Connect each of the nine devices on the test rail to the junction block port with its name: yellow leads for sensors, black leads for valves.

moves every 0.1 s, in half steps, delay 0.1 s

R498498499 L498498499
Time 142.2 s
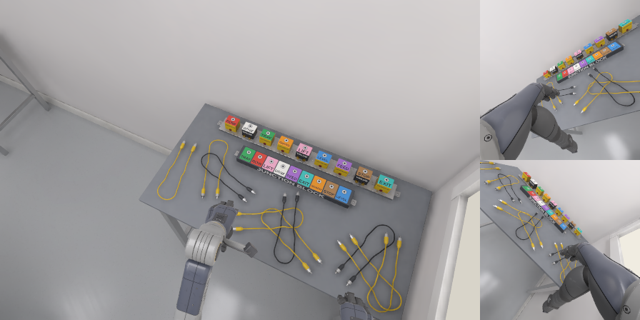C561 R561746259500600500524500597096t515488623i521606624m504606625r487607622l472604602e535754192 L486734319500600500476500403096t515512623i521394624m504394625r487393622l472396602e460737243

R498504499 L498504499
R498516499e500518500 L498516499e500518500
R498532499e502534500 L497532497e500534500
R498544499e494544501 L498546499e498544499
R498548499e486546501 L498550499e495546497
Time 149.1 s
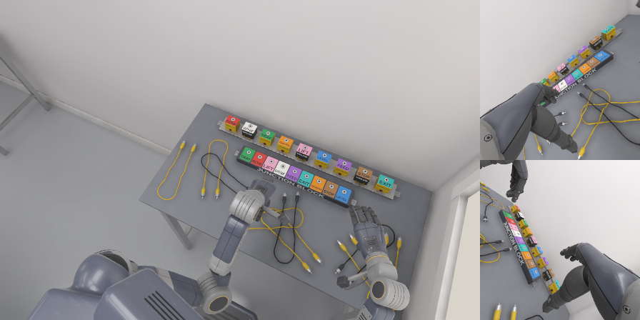C561 R584750323515585550479453586096t515488623i521606624m504606625r487607622l472604602e557766222 L514754347500600500456500410079t515512623i517395624m505442606r488439612l474428609e473758279

Lm502525463r503536450l505548456
Lr501510469l502520458
Lm500502493r501501489l501502479
Lm500500495
Lm500500496r500500498l501500498
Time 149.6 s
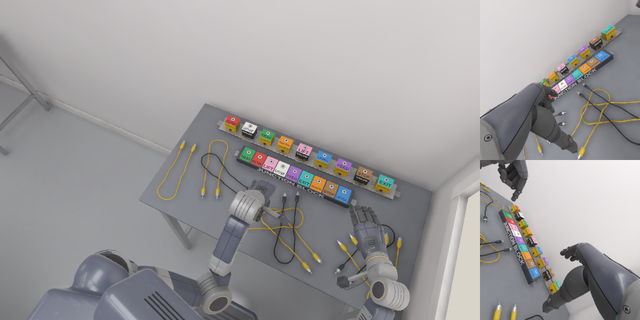C561 R584750323515585550479453586096t515488623i521606624m504606625r487607622l472604602e557766222 L514754347500600500456500410072t515512623i515395624m506456577r490460569l479462563e473758279

Lr500500498
L497498503500498498500r500500498l500500498
L497496511501494498500
L495494522503492495500r500499499l500499499e497502521
L496492532502488493500e494504533
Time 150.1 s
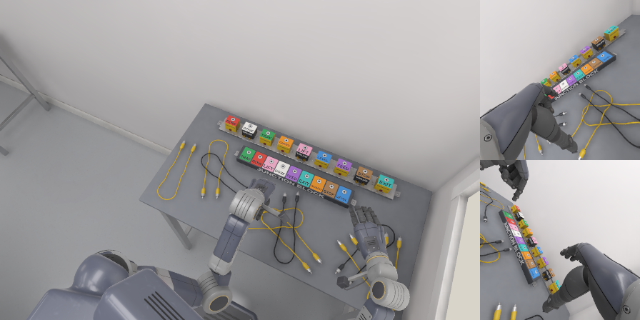C561 R584750323515585550479453586096t515488623i521606624m504606625r487607622l472604602e557766222 L514753350502600501459502409072t515512623i515395624m506456574r490460567l479462560e473758281

L492490541504482493500l500499499e493502537
L489488548506480490500e490504542
L487490557505476488500e485504547
L483492564505474488500e480504552
L477492572507472486500e475506558
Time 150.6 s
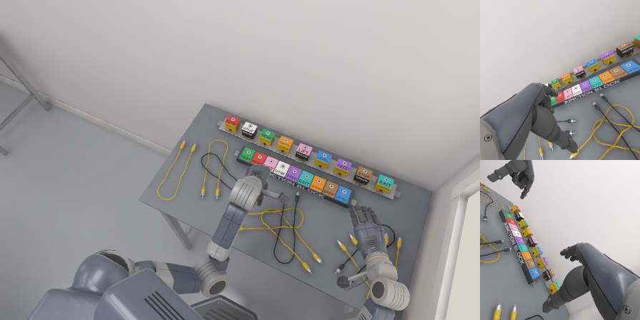C561 R584750323515585550479453586096t515488623i521606624m504606625r487607622l472604602e557766222 L512751365510599506479508403072t515512623i515395624m506456574r490460567l479461560e469758293

L470496578507468486500e469508559
L463500581507466486500e464506561
L455504583506464484500e455506561
L447508583506464484500e449506560
L436516584506462484500e442506558
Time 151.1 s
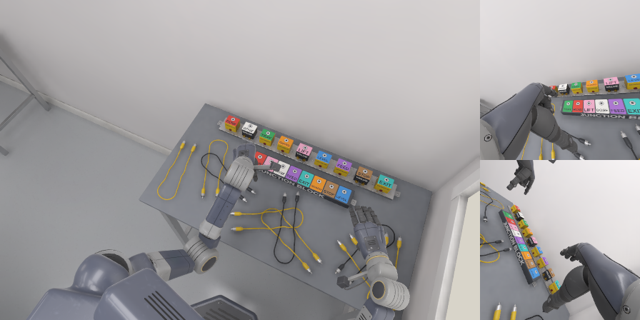C561 R584750323515585550479453586096t515488623i521606624m504606625r487607622l472604602e557766222 L502752389520597517513515402072t515512623i515395624m506456574r490460567l479461560e459760310

L428524584506462484500e437506553
L419530582504462484500e434506548
L412536578504460484500e430504542
L404542571504460484500e426504535
L396548563502460485500e426504527
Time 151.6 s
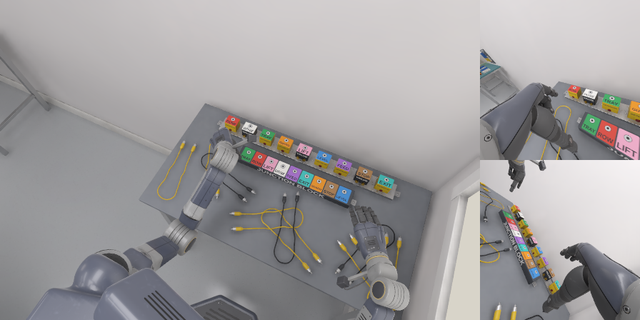C561 R584750323515585550479453586096t515488623i521606624m504606625r487607622l472604602e557766222 L480761412524592530551514415072t515512623i515395624m506456574r490460567l479461560e440762322

L392550554503460487500e429504520
L390552546503462487500e429502514
L390554538501464487500e432502509
L392552529501466489500e439502505
L396550520501468489500e444502500
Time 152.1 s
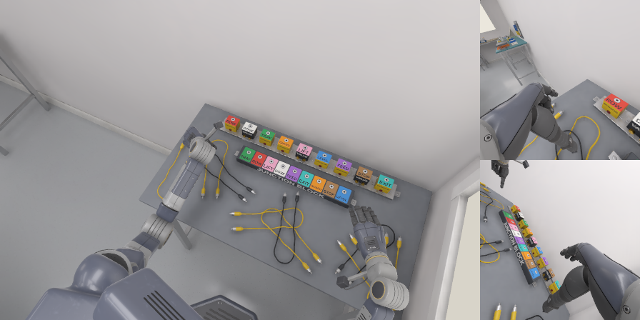C561 R584750323515585550479453586096t515488623i521606624m504606625r487607622l472604602e557766222 L450776425523589539579507439072t515512623i515395624m506456574r490460567l479461560e421763326

L404546514502470491500e450500498
L415542507502472491500e456498497
L424538502500476494500e464500495
L438530499501482496500e472500495
L451524496501486496500e479500497
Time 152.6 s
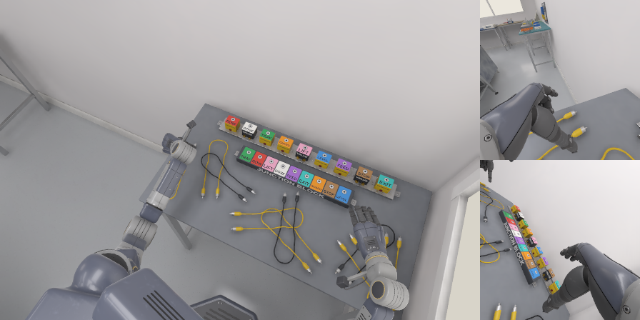C561 R584749323515585550479453586096t515488623i521606624m504606625r487607622l472604602e557766222 L426788428519587546592501461072t515512623i515395624m506456574r490460567l479461560e409763324

L466514496500490498500e485498500
L483506498500494498500e494498501
L496500499
hold
hold
hold
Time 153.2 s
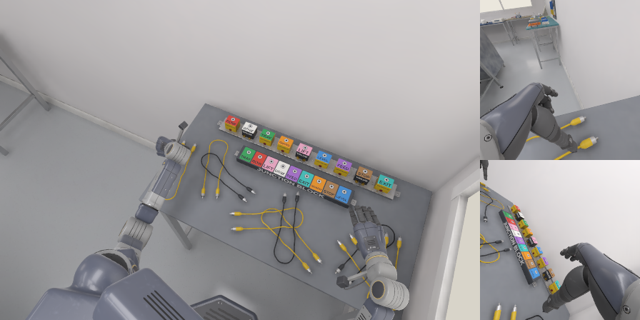C561 R584749323515585550479453586096t515488623i521606624m504606625r487607622l472604602e557766222 L423790428518587546593500464072t515512623i515395624m506456574r490460567l479461560e407763324

hold
L497498497
hold
L499498496
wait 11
Lt500496501i500510502
Lt500488501i500517499
Li500516496
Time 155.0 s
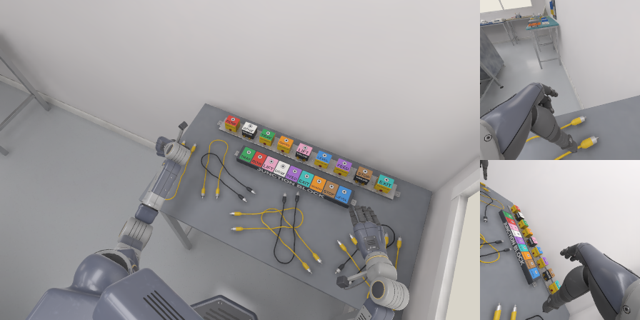C561 R584750323515585550479453586096t515488623i521606624m504606625r487607622l472604602e557766222 L423790427518587546593500464066t515510624i515401625m506456574r490460567l479461560e407763324

Lt500489499i500512488
Lt500490494i501512485
Lt500487486i501510488
Lt500489484i501510494
Lt501489489i501509499
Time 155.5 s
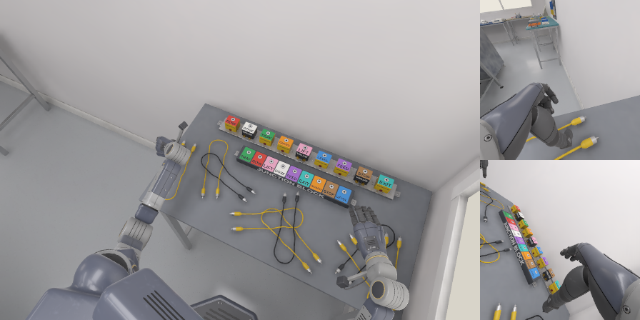C561 R584750323515585550479453586096t515488623i521606624m504606625r487607622l472604602e557766222 L423790427518587546593500464030t516487612i516426608m506456574r490460567l479461560e407763324

Lt501489495i500505500
Lt501490498i500505500
Lt500495500i500501500
Lt500498498i501507497m500500498r500500498l500500499
Lt500503500i500502500m500499500r500500499l500501500
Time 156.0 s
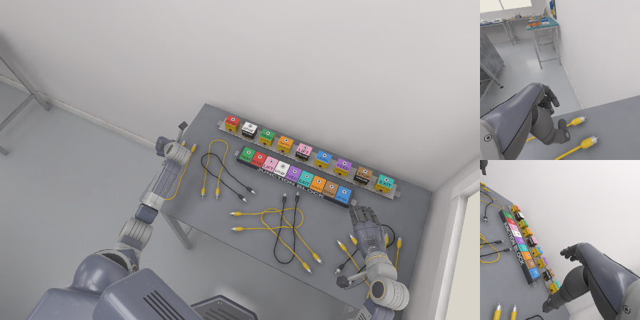C561 R584750323515585550479453586096t515488623i521606624m504606625r487607622l472604602e557766222 L423790427518587546593500464015t517475607i517433608m506457574r490460566l479461559e407763324

Lt501498500m500500501
Lt501497500m500500501r500500501l500500501
Lt501496500
Lt500493498i501508497m500500499r500500499l501499499
Lt500499500i500501500m500500501r499500500l501500500
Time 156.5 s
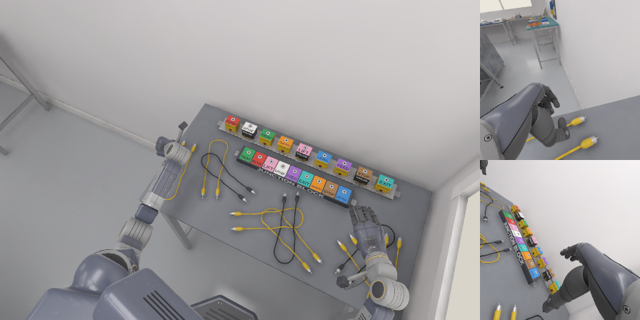C561 R584750323515585550479453586096t515488623i521606624m504606625r487607622l472604602e557766222 L423790427518587546593500464010t518471606i518436607m506457574r490460566l479461560e407763324

Lm500500501
Lt500502501i499496501r500500501
hold
hold
L501506504
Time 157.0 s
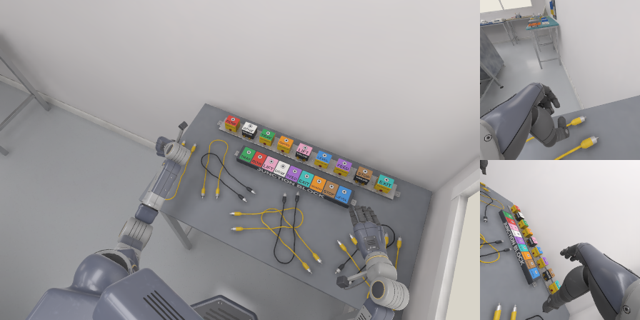C561 R584750323515585550479453586096t515488623i521606624m504606625r487607622l472604602e557766222 L423790427518587546593500464011t517471606i517435608m506457575r490460566l479461560e407763324

L505518511500498500500
L512534522500496502500
L516548531500496502500
L517554535502496500500
L514552530502496500500
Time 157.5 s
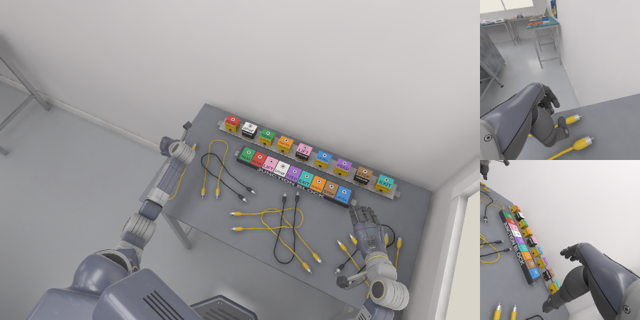C561 R584750323515585550479453586096t515488623i521606624m504606625r487607622l472604602e557766222 L426799433516587547594500467011t517471606i517435608m506457575r490460566l479461560e412760329

L509546518
L504538507
L500526500
L500514498
hold
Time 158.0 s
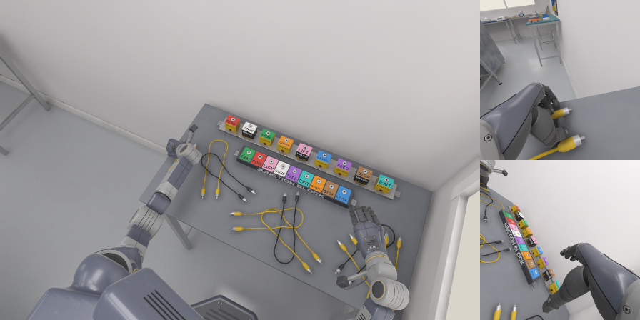C561 R584749323515585550479453586096t515488623i521606624m504606625r487607622l472604602e557766222 L428809437516586548595501468011t517471606i517435608m506457574r490460566l479461560e416757331

Lm500500501
L500504498
hold
hold
Lt500496500i501504500
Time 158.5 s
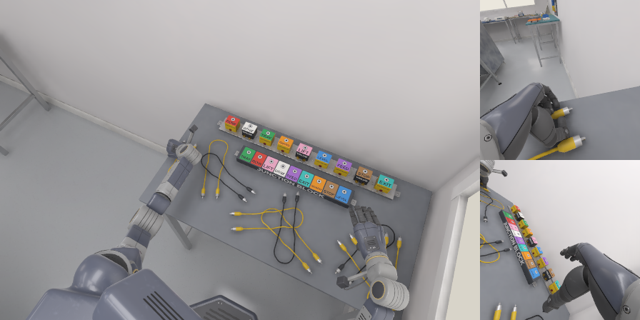C561 R584750323515585550479453586096t515488623i521606624m504606625r487607622l472604602e557766222 L428809437516586548595501468011t518471606i517435608m506457574r490460566l479461560e416757331

Lt500495500i501505500
Lt499500500
Lt499502500i500505500
Li500505500
Li500505500
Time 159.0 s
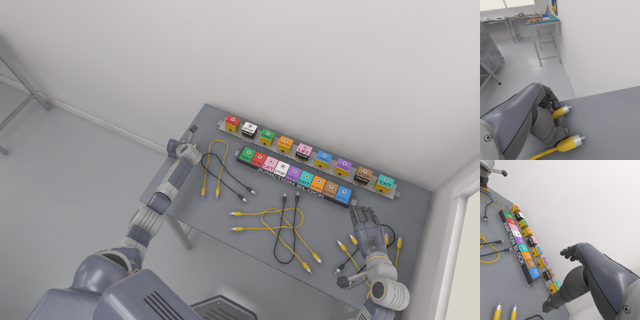C561 R584750323515585550479453586096t515488623i521606624m504606625r487607622l472604602e557766222 L428809437516586548595501468006t518470606i518441608m506457574r490460566l479461560e416757331

Li500502500
Lt500495499i501504498m500500499r500500499l500500499
Lt501489496i502508495m500500497r500500497l500500497
Lt501486494i502512493
Lm500500497r500500497l501500497
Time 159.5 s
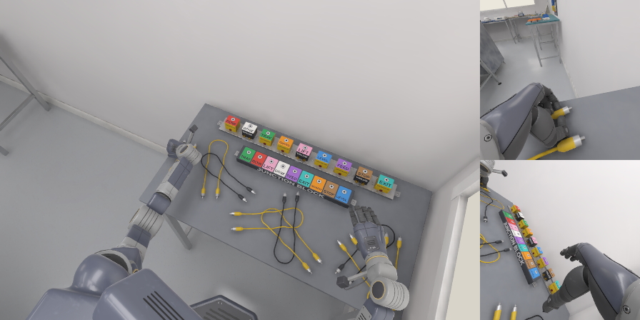C561 R584750323515585550479453586096t515488623i521606624m504606625r487607622l472604602e557766222 L428810437516586548595501468003t518468606i520443608m506456572r490460564l479461558e416757331

Lt501487494i500514492m500500497r500500497l501499497
Lm500500497r500500497
Lt502487494m500500497r500500497l500500498
Li502515491m500500497r500500497l500500498
hold
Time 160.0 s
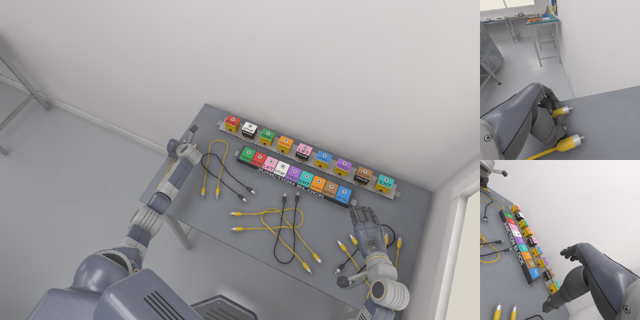C561 R584750323515585550479453586096t515488623i521606624m504606625r487607622l472604602e557766222 L428809438516586548595501468002t518466606i518443608m506456567r490460560l479460554e416757331

Lm500500497r500499498l500499498
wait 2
L497498495t502481489i504520487m500499499r499499499l500499499
L496490493t503480488i505521486
L496472491t502481489i504520487m500499499l500499499
L498452490t502486492i503516490m500499499r500499499l500499499
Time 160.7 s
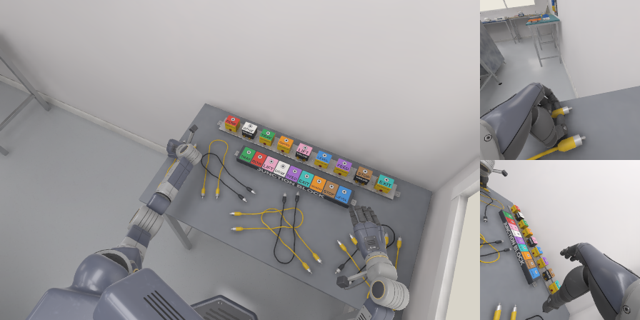C561 R584750323515585550479453586096t515488623i521606624m504606625r487607622l472604602e557766222 L428808437516586548595501468002t517466606i518443608m506455563r490459557l478459551e415758331

L500446490496506501500t501490495i502512493m500499498r500499498e484496502
L506448490490512502500t501491496m500500499r500499499
L511454495487520505500r500499499
L518460498484528508500t502491495m500500501r500499500
L520462499482532509500
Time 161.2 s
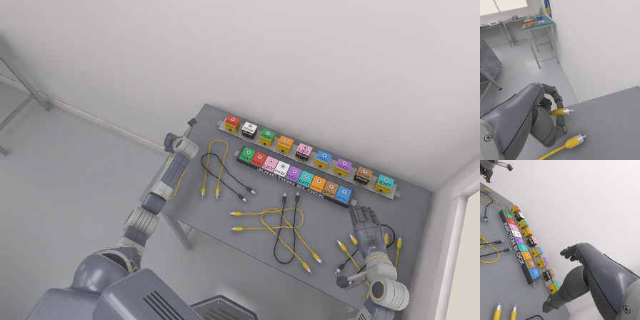C561 R584749323515585550479453586096t515488623i521606624m504606625r487607622l472604602e557766222 L430795435518590539590501457002t516466606i523443609m506455562r490457555l478458550e412756332

L522462499482532511500
L522462499483532513500
L524462498483532513500t504491495
L522464499485532514500
L522464499485532514500
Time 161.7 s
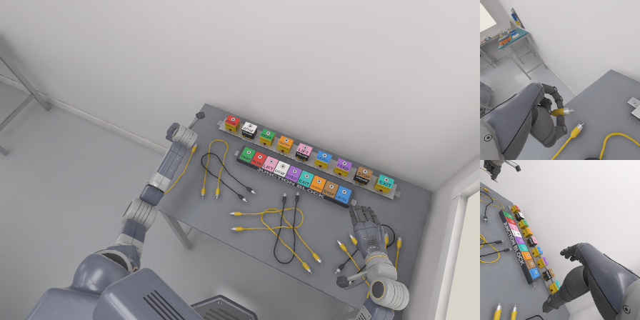C561 R584750323515585550479453586096t515488623i521606624m504606625r487607622l472604602e557766222 L436785434516597517573500431002t517466606i524443609m506455562r490457556l478458550e412750337

L524464498485532516500
L526466498488532517500
L530472497488532517500
L536476495488530517500
L542484496490532519500t504490495
